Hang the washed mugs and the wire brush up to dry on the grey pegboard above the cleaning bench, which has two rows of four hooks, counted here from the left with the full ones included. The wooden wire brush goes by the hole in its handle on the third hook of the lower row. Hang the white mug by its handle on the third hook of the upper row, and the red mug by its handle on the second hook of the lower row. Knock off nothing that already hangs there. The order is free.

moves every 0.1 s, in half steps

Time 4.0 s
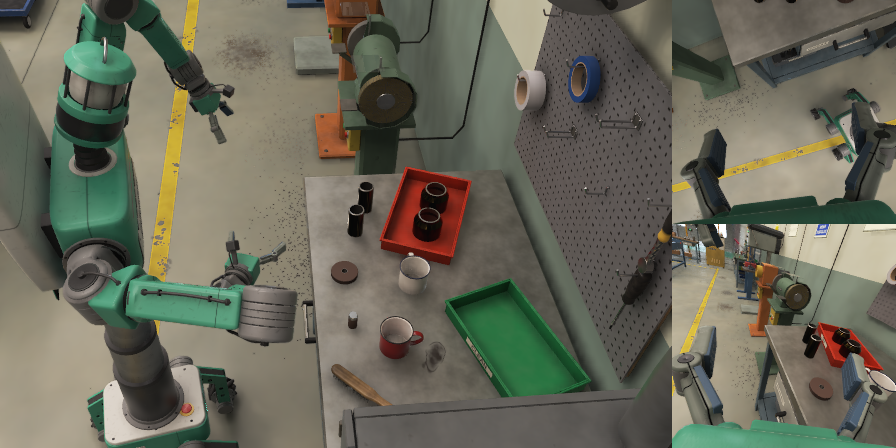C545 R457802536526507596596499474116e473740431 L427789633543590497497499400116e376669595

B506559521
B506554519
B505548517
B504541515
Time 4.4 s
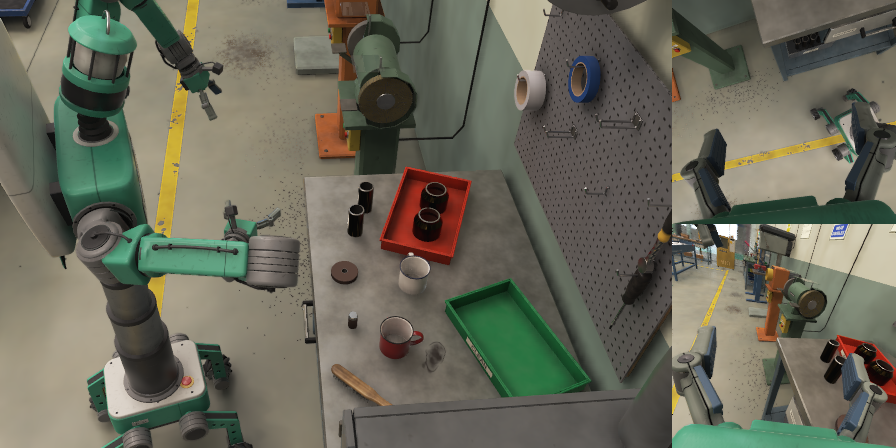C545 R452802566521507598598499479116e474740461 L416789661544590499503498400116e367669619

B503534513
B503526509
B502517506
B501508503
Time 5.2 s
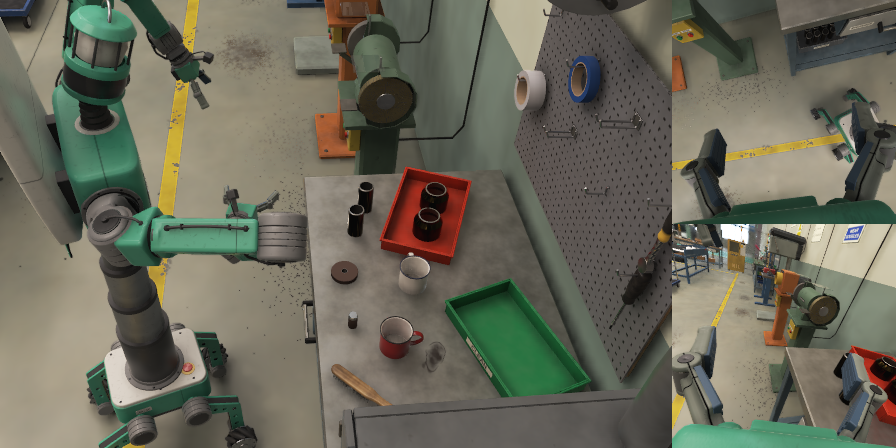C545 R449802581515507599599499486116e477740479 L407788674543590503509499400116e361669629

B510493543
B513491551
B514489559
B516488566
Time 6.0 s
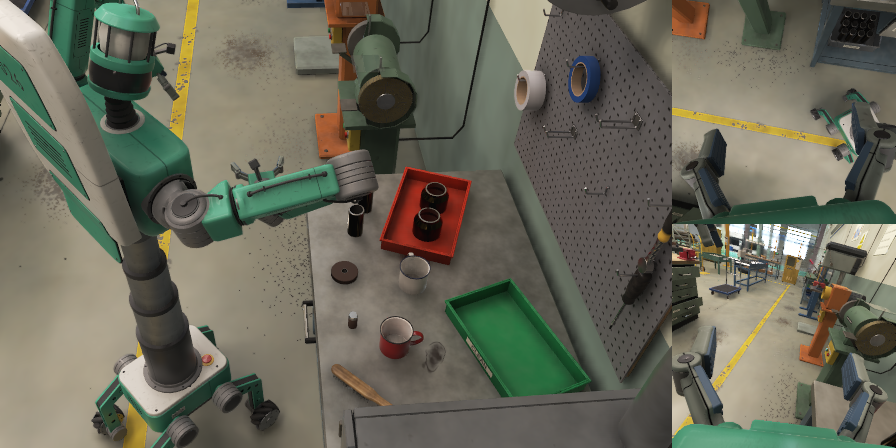C545 R450802612477507597597499523116e513740527 L377789683540590518545499410116e350669626

B520486581
B519486580
B518487576
B518487572
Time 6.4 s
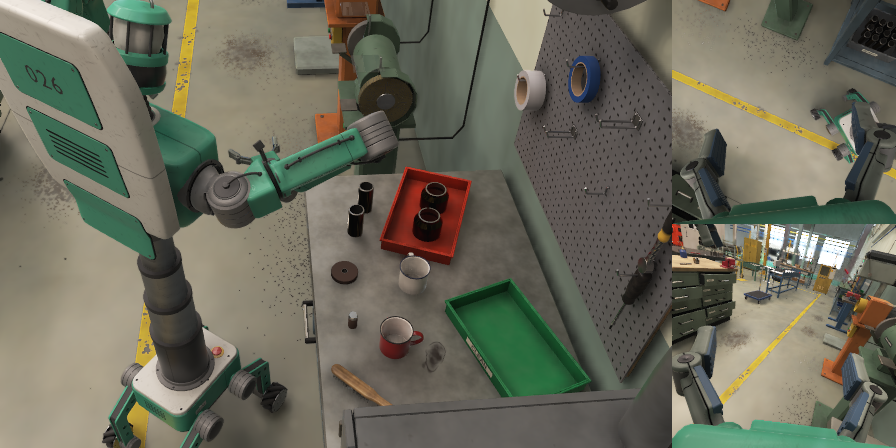C545 R444802632453507588588499547116e526740563 L355789682533590528566499425116e344669620

B517488566
B514489559
B512491551
B510492543
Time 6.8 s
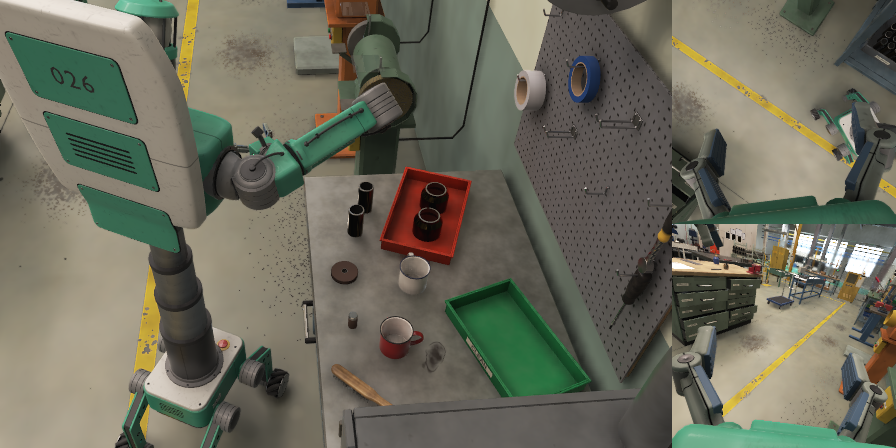C545 R437802645439507579579499562116e530740592 L342789679528590533578499437116e341669616

B508494532
B505496522
B502498511
hold
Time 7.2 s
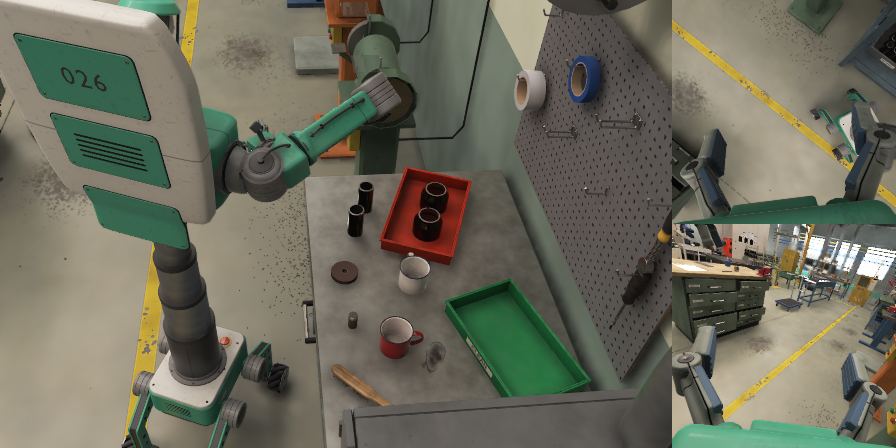C545 R434802649434507575575499566116e530740604 L337789677526590535581499442116e340669614

hold
hold
hold
hold
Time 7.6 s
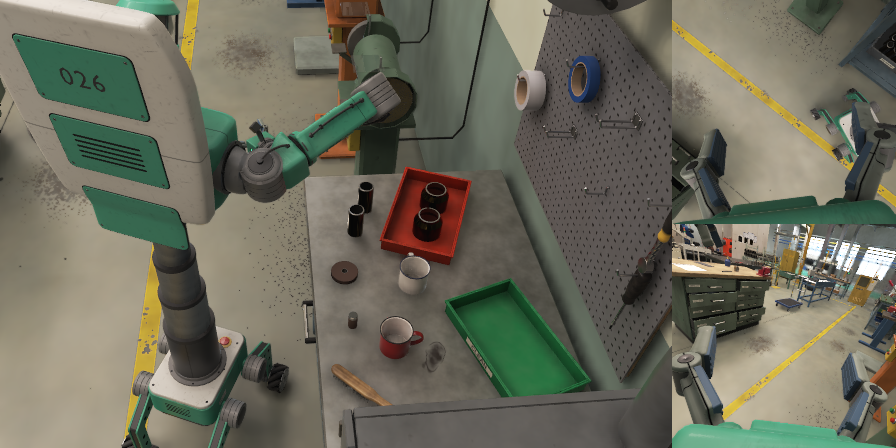C545 R434802648435507575575499566116e530740603 L337789677526590535581499442116e340669614

E492500
E472500
E443501
E411502
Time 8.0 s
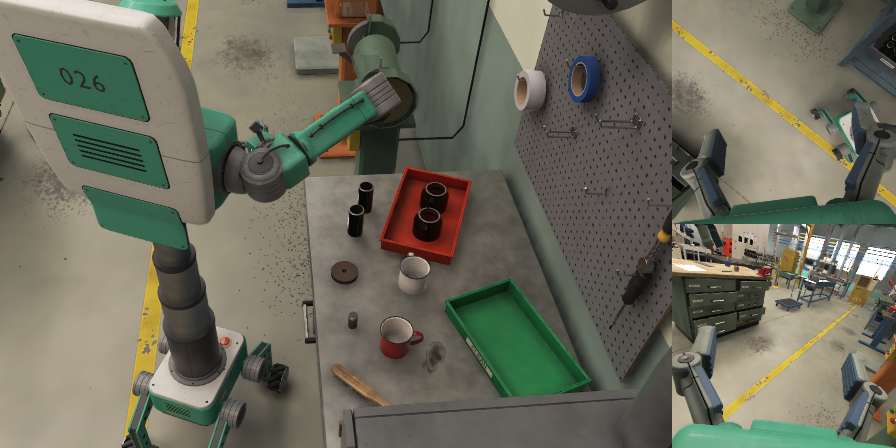C545 R434802648435507575575499566116e530740603 L337789677526590535581499442116e340669614

E382502
E359503
E346503
E342503
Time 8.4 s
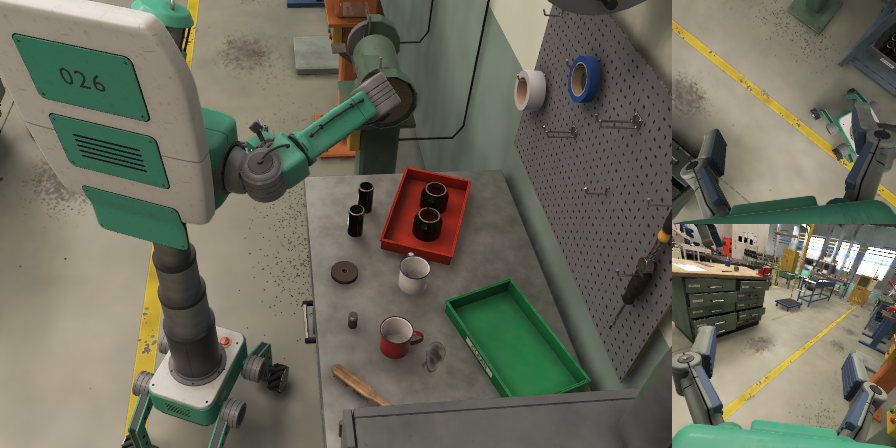C545 R434802648435507575575499566116e530740603 L337789677526590535581499442116e340669614

E349502
E365502
E390502
E422502
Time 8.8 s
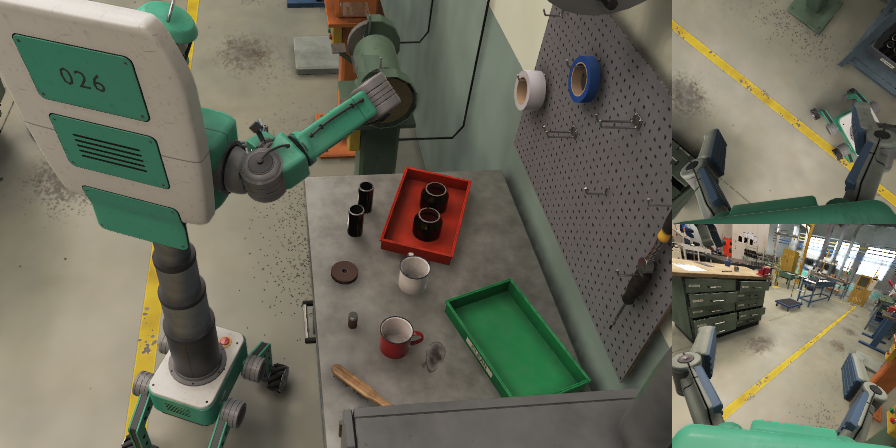C545 R434802648435507575575499566116e530740603 L337789677526590535581499442116e340669614

hold
hold
hold
hold
hold
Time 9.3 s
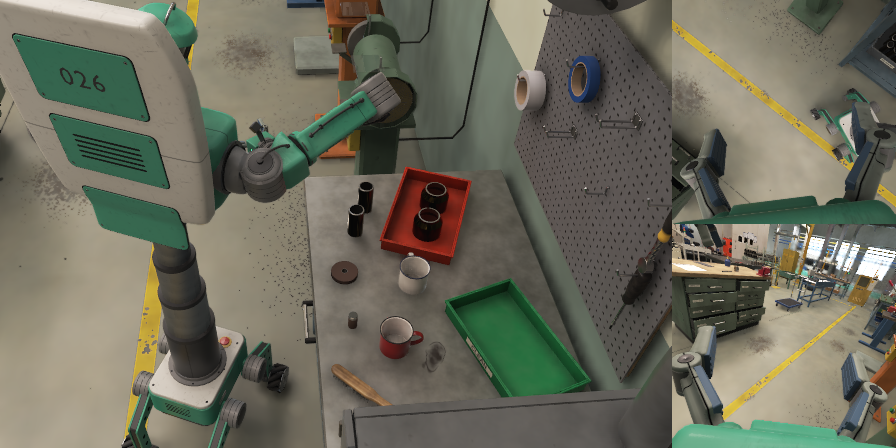C545 R434802648435507575575499566116e530740603 L337789677526590535581499442116e340669614

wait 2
R501498494500498500460
R505500487502494498460
R512502479502490496460
R519504470503486494500
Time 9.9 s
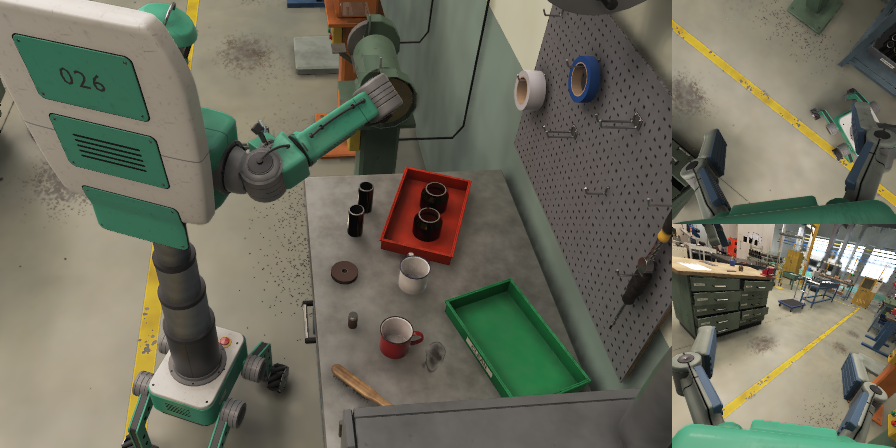C545 R436803646432507573573497569116e532739601 L337789677526590535581499442116e340669614

R526508457505478491500
R531512449505472491460
R538512442505468489460
R542514435507466489472e521468452
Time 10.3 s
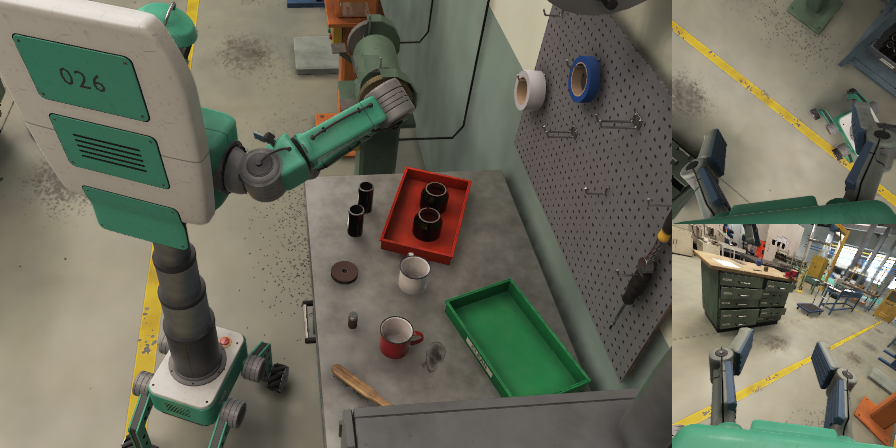C545 R441805638422509562561491579064e539736590 L337789677526590535581499442116e340669614

R543516431507466487500e509462465
R543516431507464487500e498454480
R541516433507462487500e486456497
R541516433507462487500e479456508
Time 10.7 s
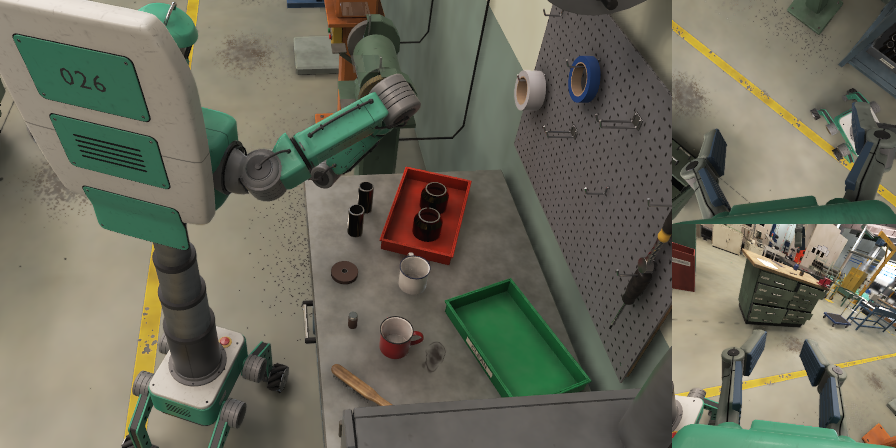C545 R451809623410514541538482591040e539727584 L337788677526590535581499442116e340669614

R541514431507464487500e475460515
R541514431507464487500e476464517
R543516431507462487500
R543516433507462487500
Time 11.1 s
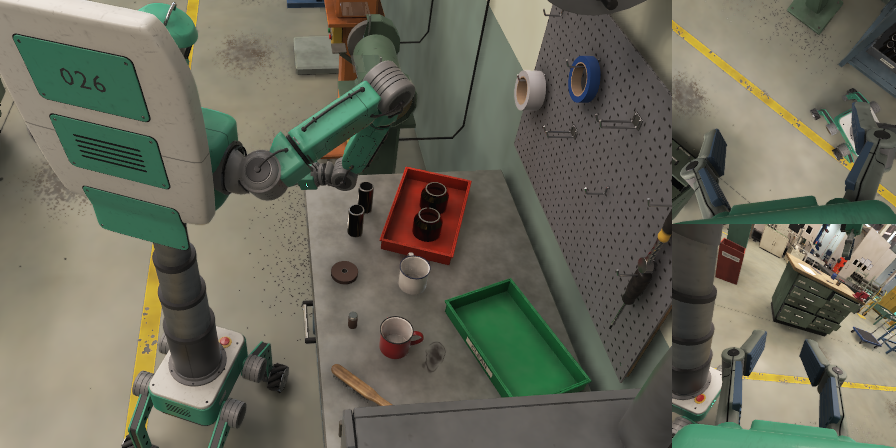C545 R462813607404522514508475596040e535720586 L337789677526590535581499442116e340670614

R543514433507464487500
R543514431507464487500
R543516431507462487500
R543516433507462487500
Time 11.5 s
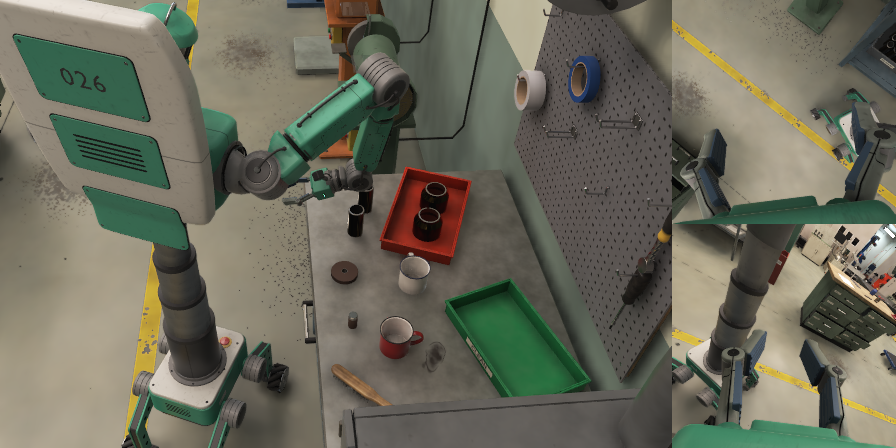C545 R472817593405531491481470594040e531716589 L337789677526590535581499442116e340670614

R543514433507462487500
R543514433507464487500
R543514431505464487500e475492529
R545514431507462487500
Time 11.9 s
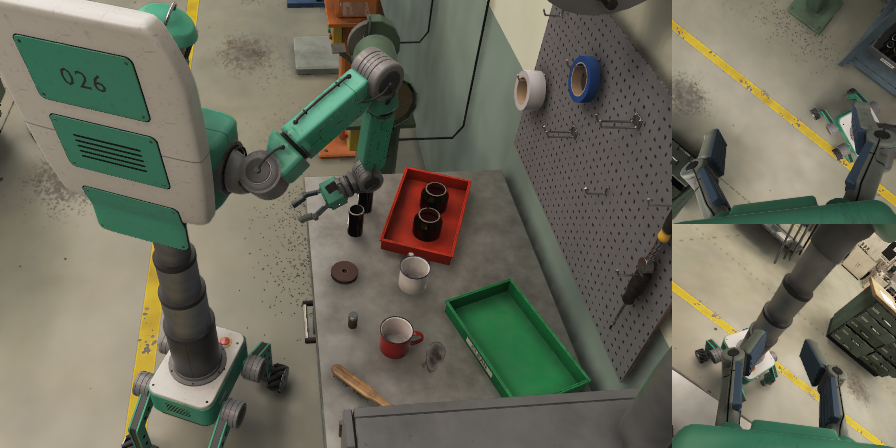C545 R482821579414541469455469584040e528714593 L337789677526590535581499442116e340670614

R545516433507462487500
R545516433507462487500
R545516433507464487500
R545514433507464487500
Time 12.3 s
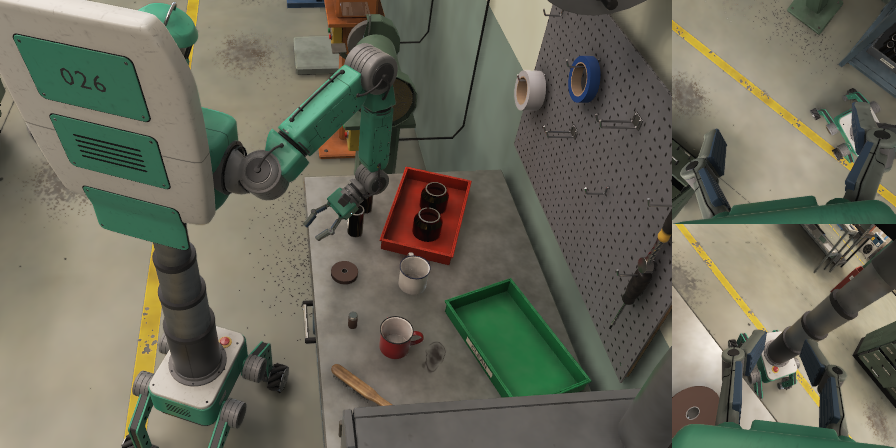C545 R493825565429550451432470567040e524714596 L337789677526590535581499442116e340670614

R545514433507462485500
R545514433507462485500
R545514433507464487500
R545516433507464487500
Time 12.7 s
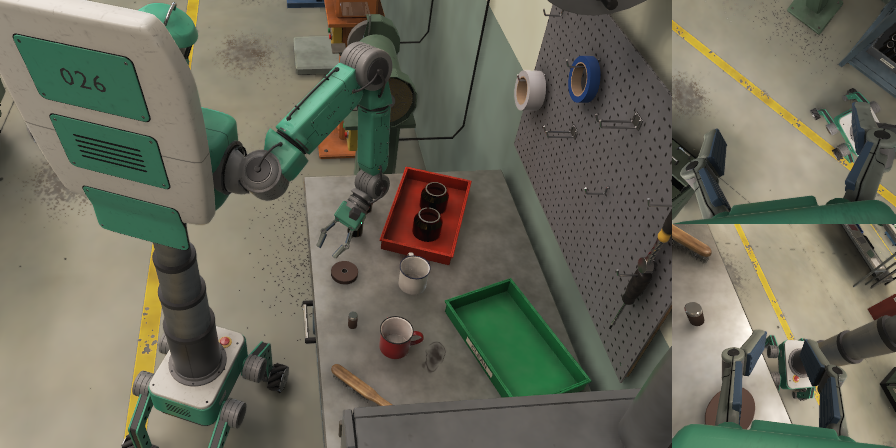C545 R502828553446558439417474549040e522714600 L337789677526590535581499442116e340670614

R546516435507462487500
R546514435505462485500
R546514435507464485500
R546514435507464487500
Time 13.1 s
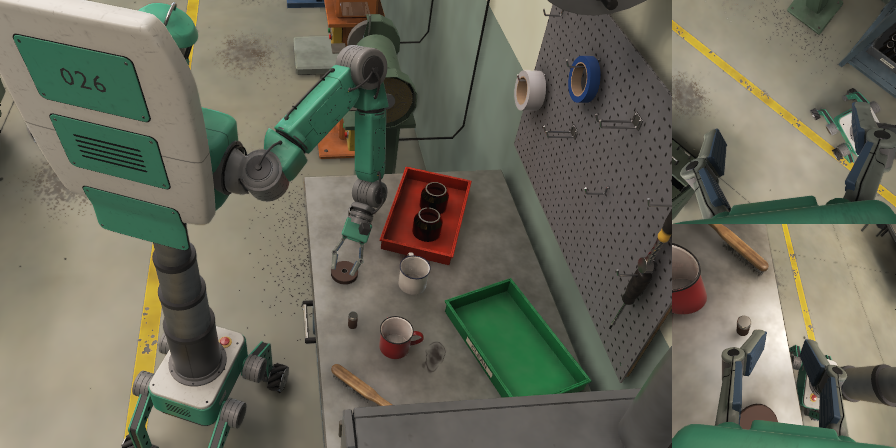C545 R514833537472566430404481521040e519719605 L337789677526590535581499442116e340670614

R547514433507462487500
R548514435507462485500
R546514435507464485500
R544514437507464487500
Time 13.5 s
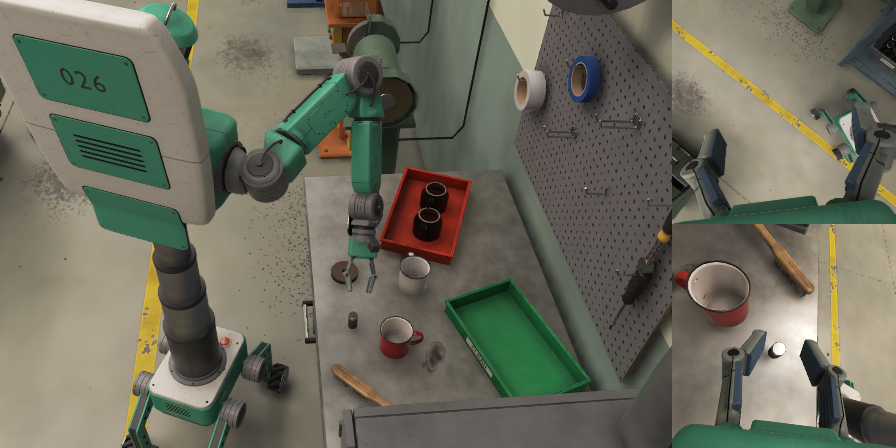C545 R524837524497571429401490495040e518732613 L337789677526590535581499442116e340670614

R541512444505468489500
R535508450505472489500
R530506459505476489500
R523506468503480492500
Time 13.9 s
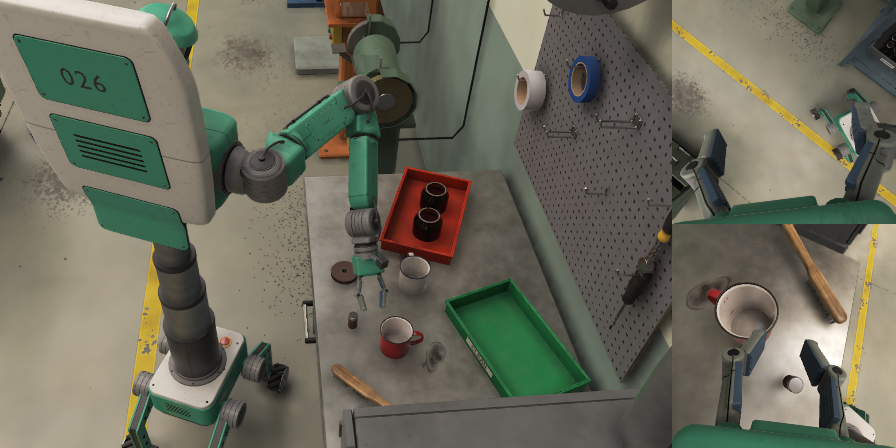C545 R532840513516573434403498474040e517751617 L337789677526590535581499442116e340670614

R512502479502488496500
R503498492
hold
hold
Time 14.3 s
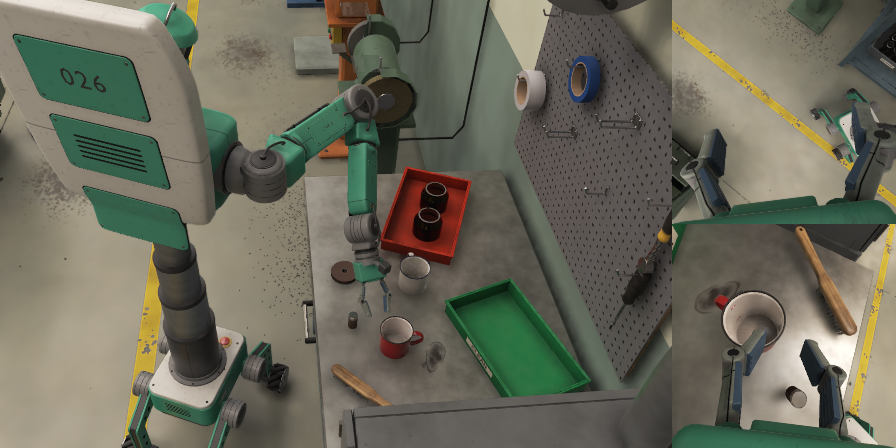C545 R534840511521573435405499469040e517757618 L337789677526590535581499442116e340670614

hold
hold
R496496498
R494496497
hold
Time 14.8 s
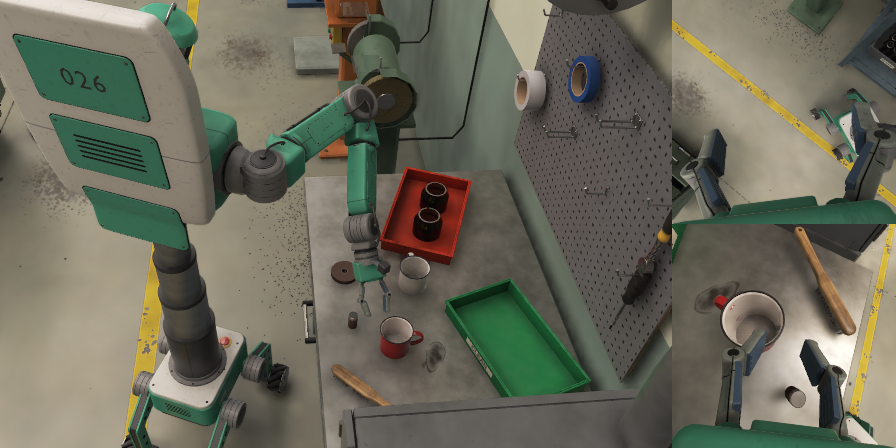C545 R534840510521573435405500469040e517757618 L337789677526590535581499442116e340670614

R496496498
hold
hold
R500502496
R501510494
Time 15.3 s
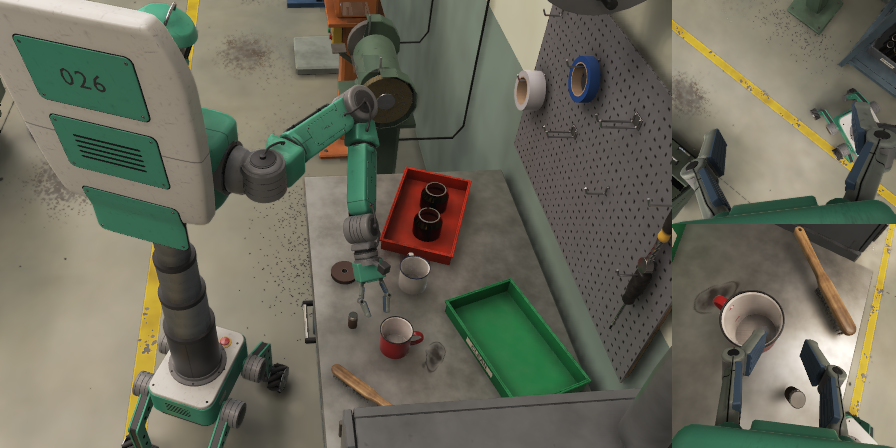C545 R534841510521573435405500469040e517758618 L337789677526590535581499442116e340670614

R503520488500498498500
R506528483
R508534479
R510538475500498500500
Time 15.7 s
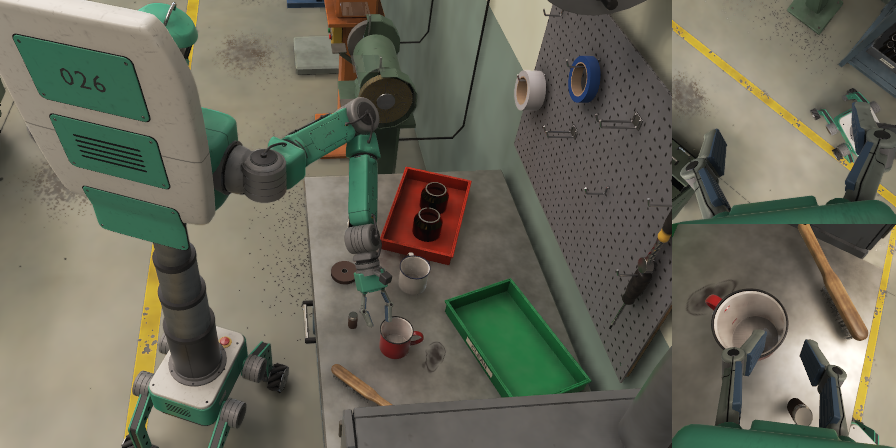C545 R536848507522573435405500468040e518766616 L337789677526590535581499442116e340670614

R509536473
R507528473
R504520478
R502514482
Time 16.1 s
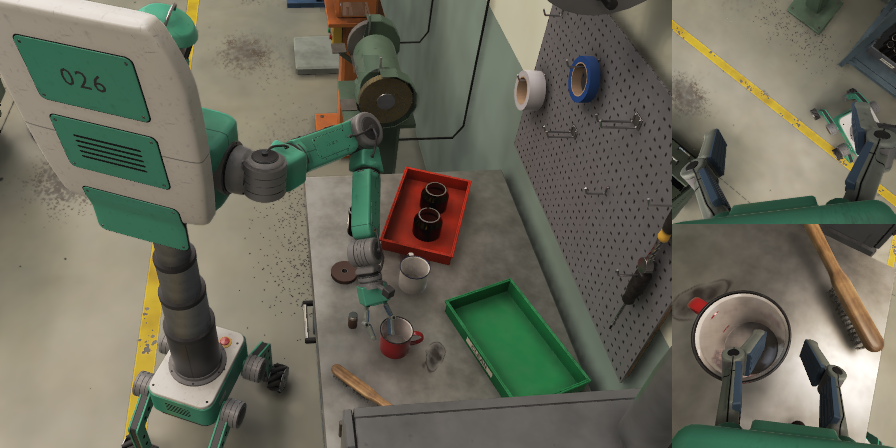C545 R538854502522573435405500467040e521775612 L337789677526590535581499442116e340670614

R501506490
hold
hold
R498498500502500500460
hold
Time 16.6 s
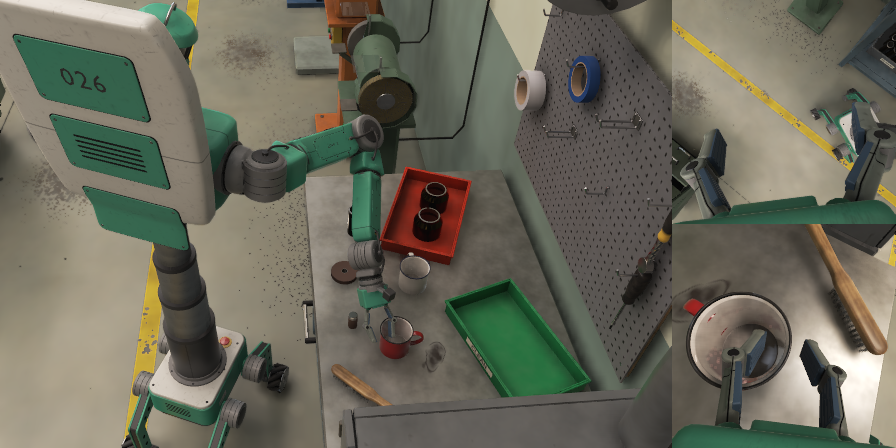C545 R538855501522573436405500467040e522777610 L337789677526590535581499442116e340670614

R498496498500500500500
hold
hold
hold
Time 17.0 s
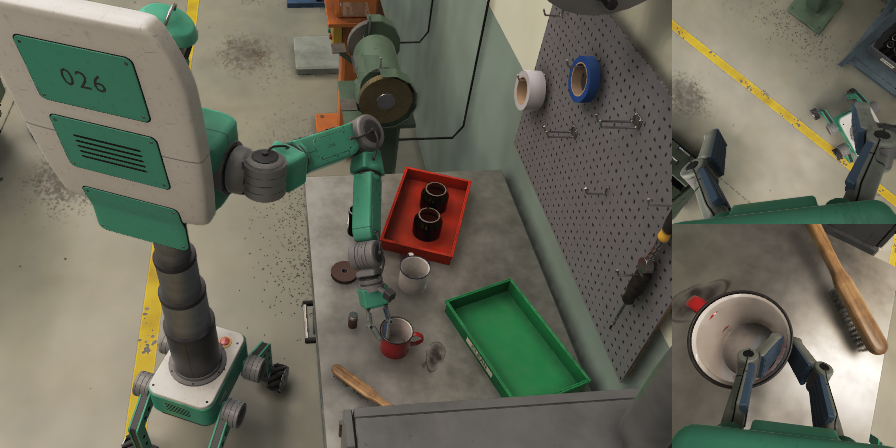C545 R538855501522573436405500467006e522776610 L337789677526590535581499442116e340670614

hold
hold
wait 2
R496492498
R498486500
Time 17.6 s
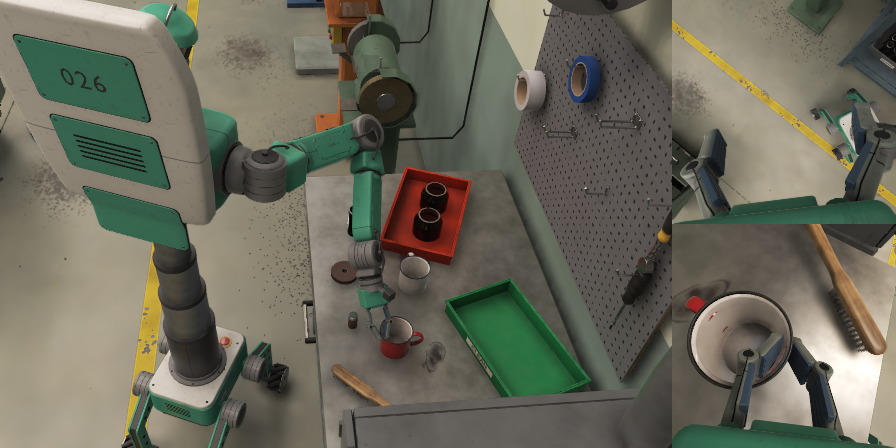C545 R538854501522573436405500467005e522776610 L337789677526590535581499442116e340670614

R498476500502500498500
R500464502504498498500
R505446506508496497500
R509432511512496495500e518426496
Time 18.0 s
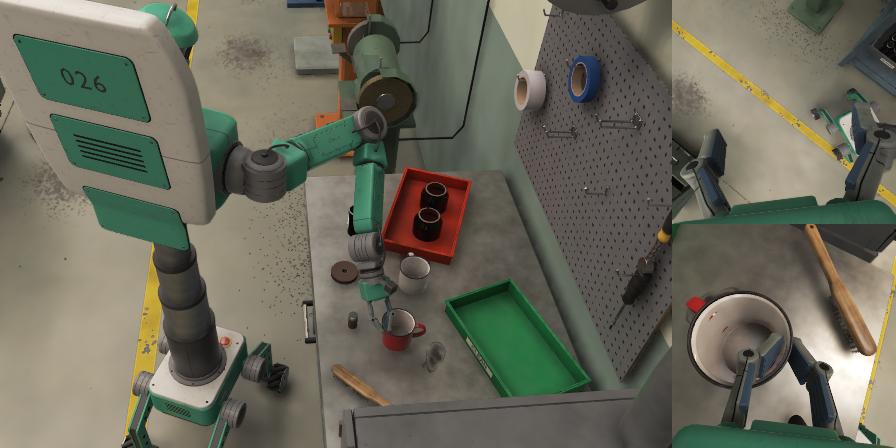C545 R539846502524576439406502466005e524770611 L337789677526590535581499442116e340670614

R516420516517494492500e521408490
R523414524521490490500e517394486
R530414535527488489500e510382483
R539416544529486487500e500378478
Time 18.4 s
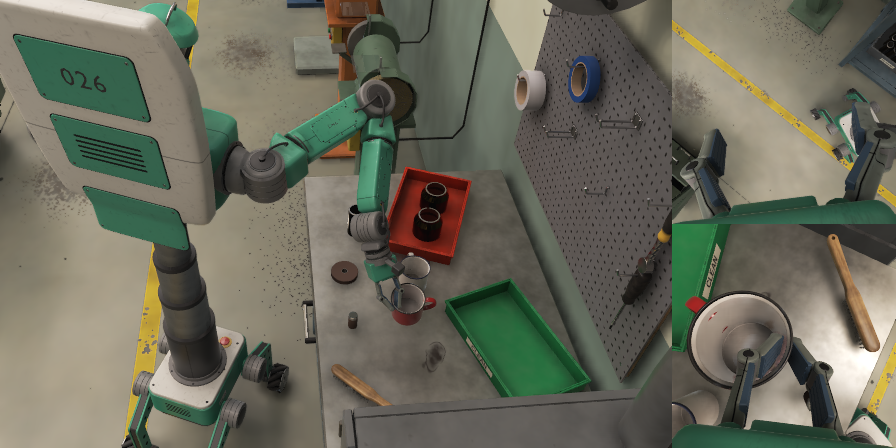C545 R545829509533583455409515460005e528747608 L337789677526590535581499442116e339669614

R546424554531486487500e488382479
R552432561533486487500
R557440567533484487500
R559444570533484487500
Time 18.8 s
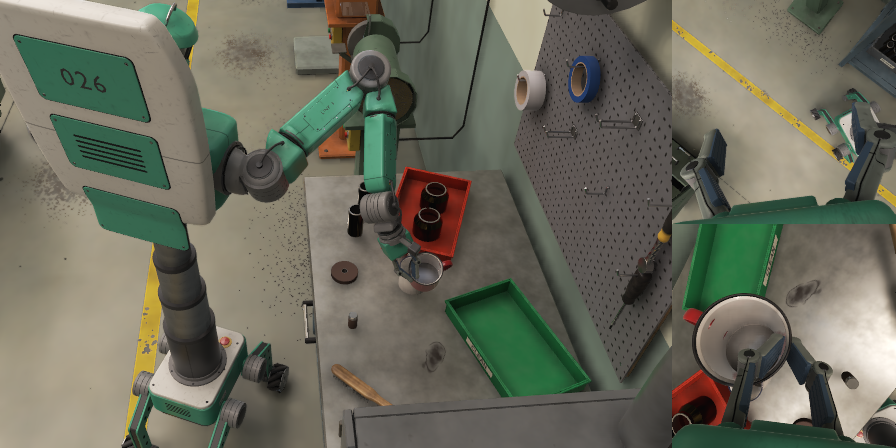C545 R557815522545587480416533456004e524723603 L337789677526590535581499442116e340670614

R562448576533486487500
R562448576533486487500
R562448576535484486500
R562448574535484486500
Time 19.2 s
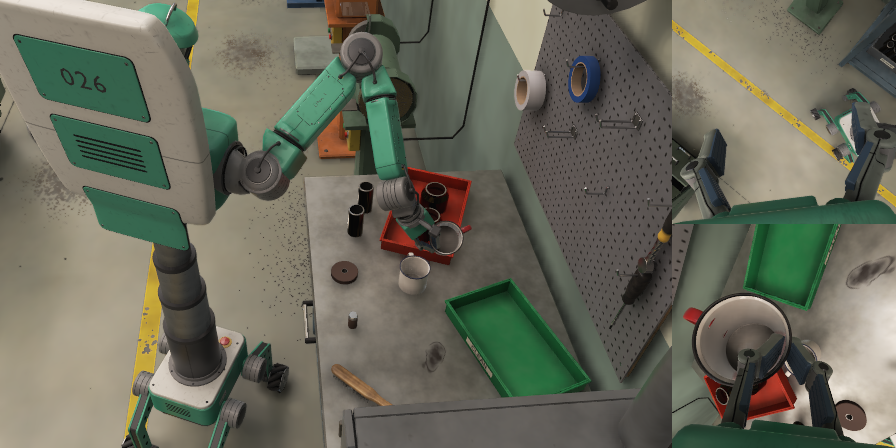C545 R569806537552585503424548457004e519707597 L337789677526590535581499442116e340670614

R562448576533486487500
R560448576533486487500
R560448576535484486500
R560446576535484486500
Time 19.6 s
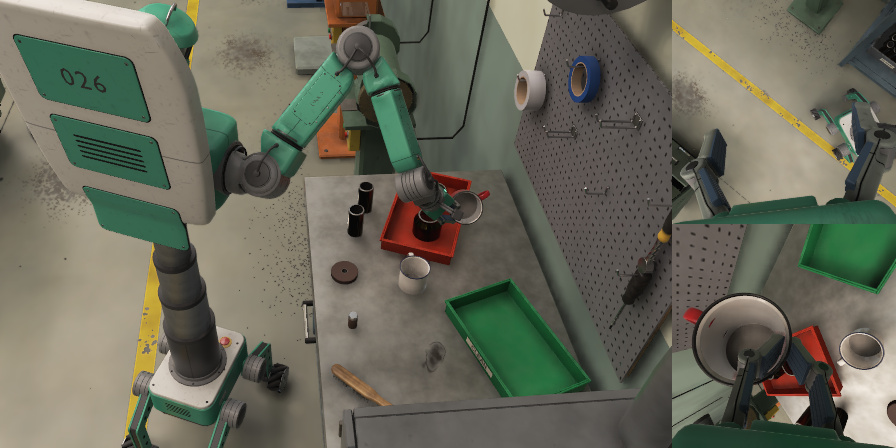C545 R585795555558575532434566464004e516698590 L337789677526590535581499442116e340670614

R560446574535486486500
R560446574535486486500
R560446574533484487500
R560448572533484487500
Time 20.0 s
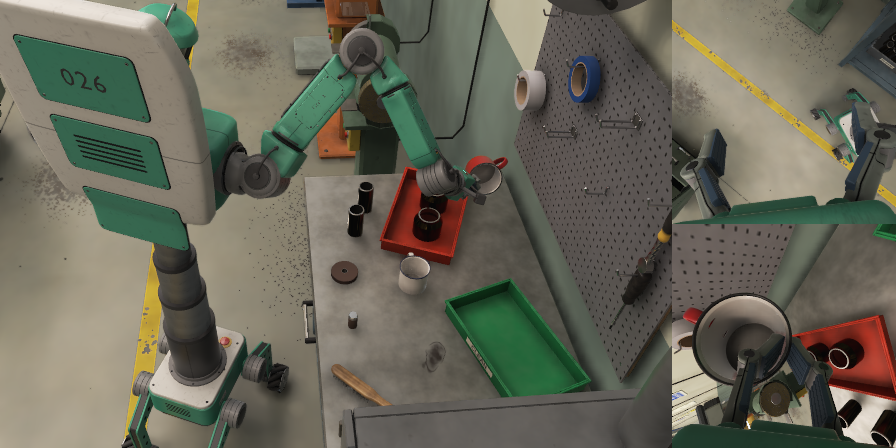C545 R598784572559559555444579475004e518694582 L337789677526590535581499442116e339670614

R559448566533486489500
R560448558531488489500
R559450546527490489500
R558450536525490489500
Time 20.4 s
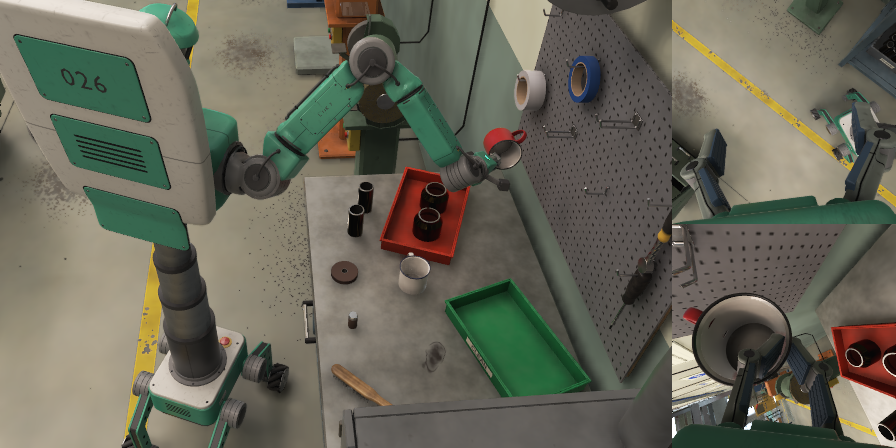C545 R612774584557542571452587488004e523695574 L337789677526590535581499442116e339670614

R551456523519492492500
R546462513516494494500
R537468506512496495500
R528474503510496495500
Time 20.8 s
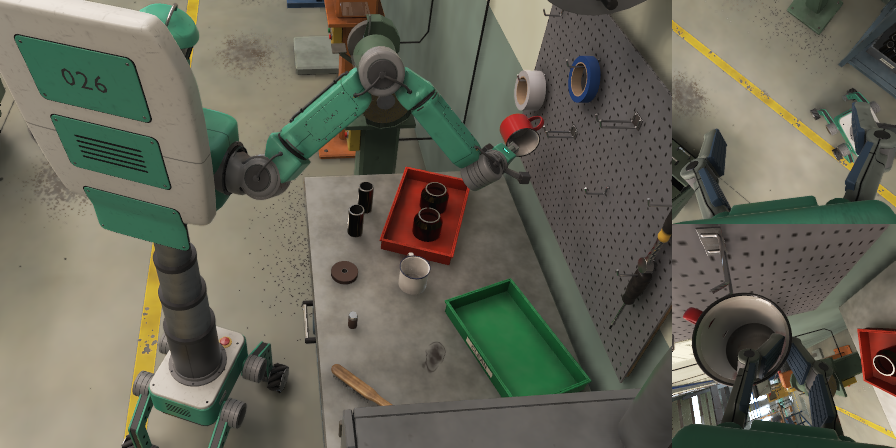C545 R621768587555533577455589494004e528697569 L337789677526590535581499442116e339670614

R514482499
R502490498
hold
hold
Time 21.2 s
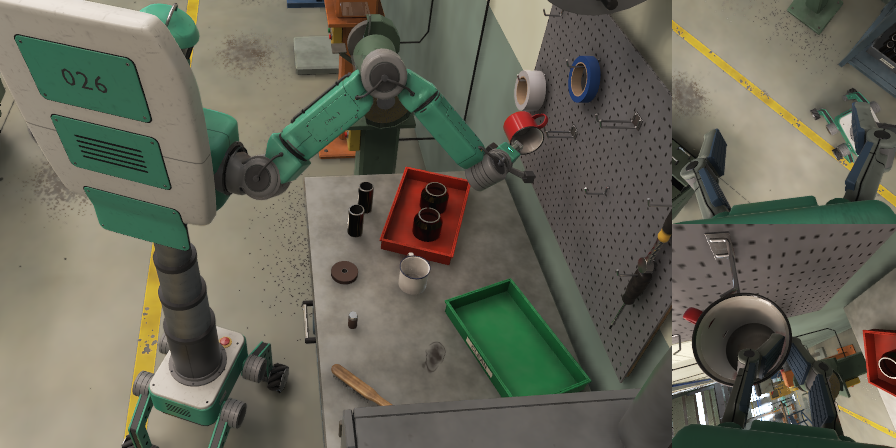C545 R623766587554530578456590496004e529698567 L337789677526590535581499442116e339670614

R496496498502500500500
hold
R498496496502500502500
R500496496503500506500
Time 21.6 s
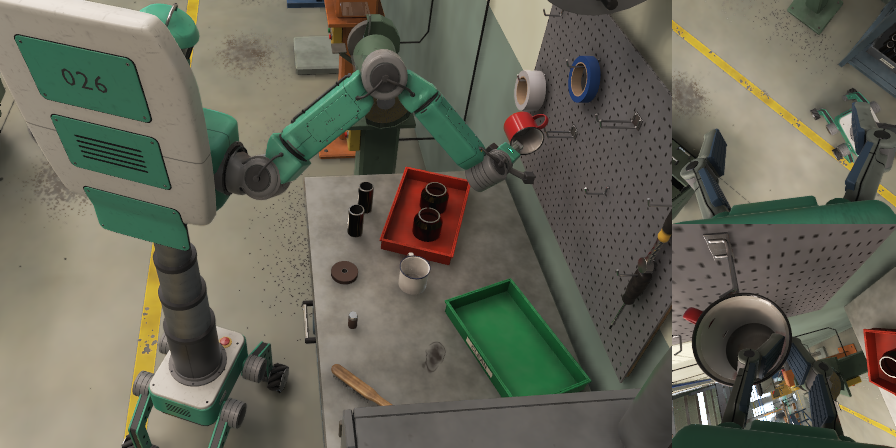C545 R623767587554530578455589496004e529698567 L337789677526590535581499442116e339670614

R502502496503500512500
R504506496503500514500
R508512495503498512500
R510514497503498508500
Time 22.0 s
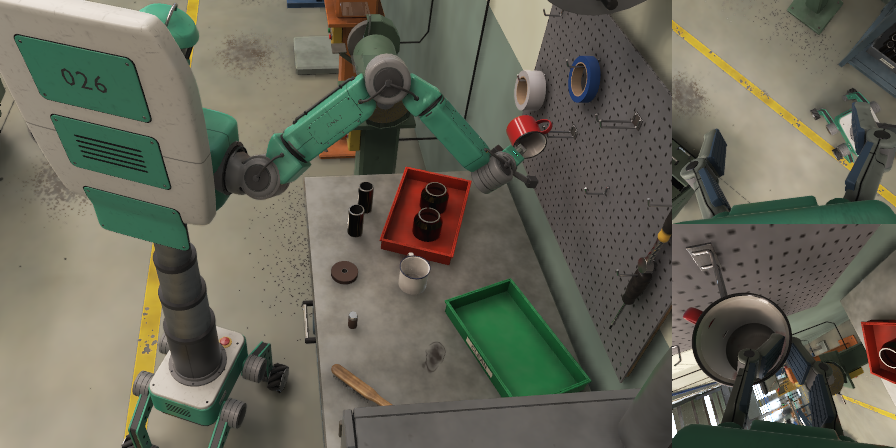C545 R625769586550534579447585498004e531700566 L337789677526590535581499442116e339670614

R514516497502500498500
R516518496501500488500
R516518496500498480500
R518516496498496476500e526530481
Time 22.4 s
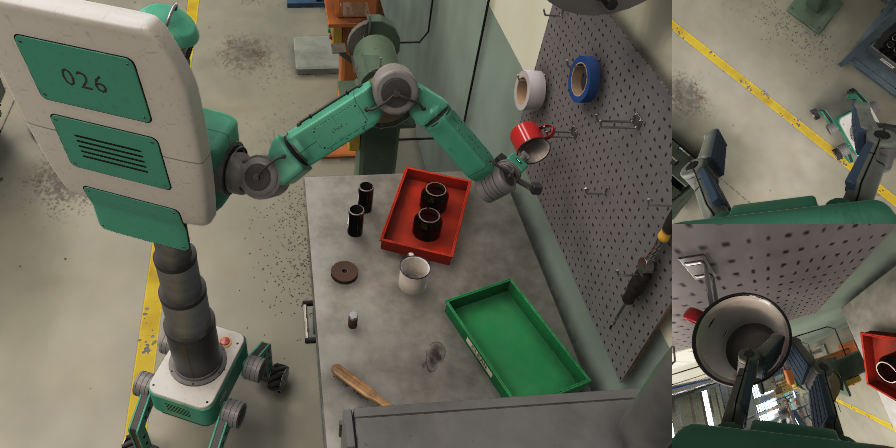C545 R629774586552529580455589497004e536705564 L337789677526590535581499442116e339670614

R519514494497496474500
R519512494497496472500
R521510494495496470500
R523508494493496471500
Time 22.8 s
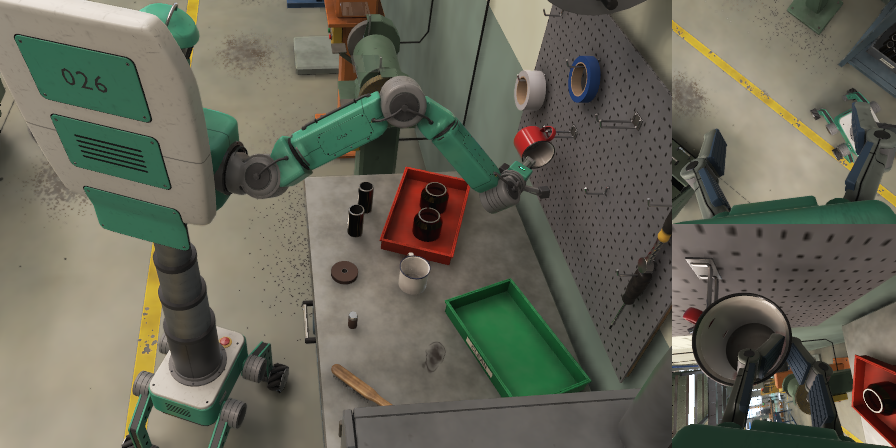C545 R634777585555522581472596493004e541712561 L337789677526590535581499442116e339669614

R523504494493496471500
R525502493493496469500
R525500493491496469500
R525500491491496471500
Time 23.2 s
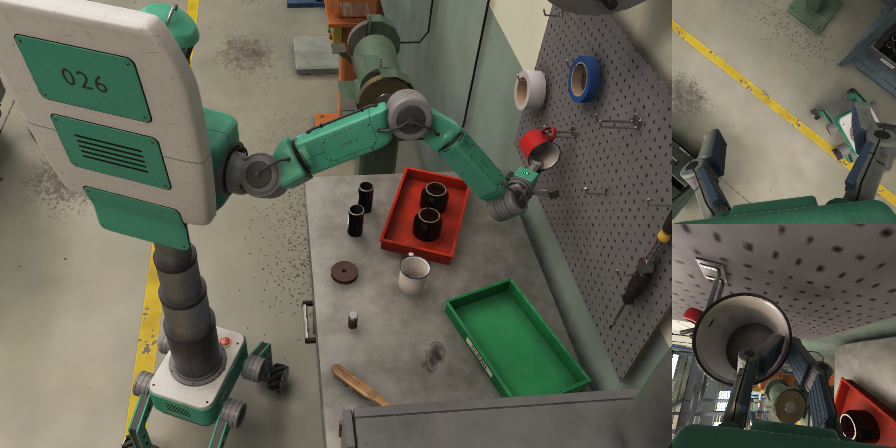C545 R641779584556514582497599485004e545719559 L337789677526590535581499442116e339669614

R523498492491496473500
R521498494489496475500
R519498494490498477500
R516496494490500481500
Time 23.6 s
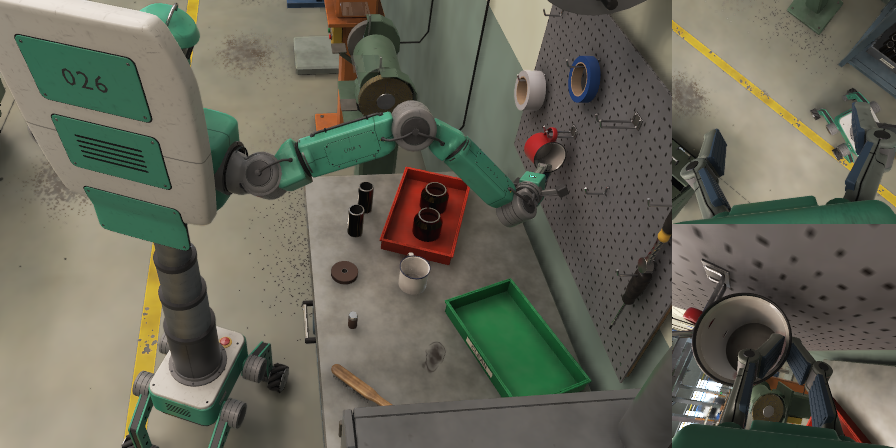C545 R647780583556511582515596477004e548726557 L337789677526590535581499442116e339669614

R511496493492500485500
R508494495495498488500
R502496496497500492500
hold
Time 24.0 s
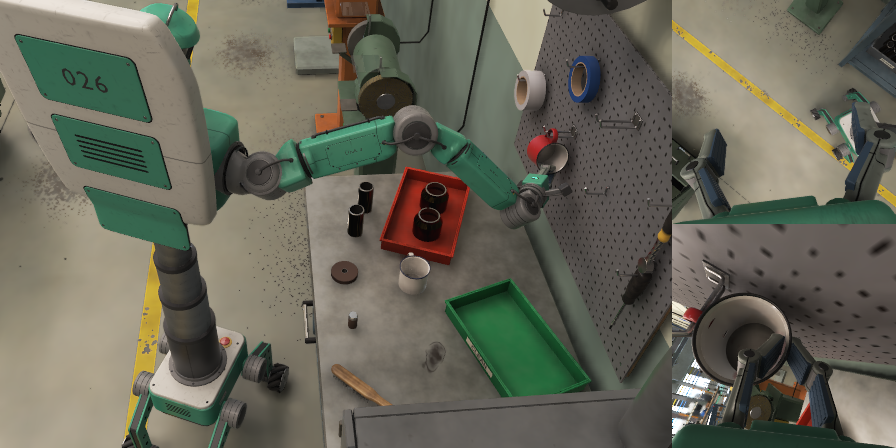C545 R649781582556510582522594474004e549728556 L337789677526590535581499442116e339669614

hold
hold
R496494498
R496494498500498502520
hold
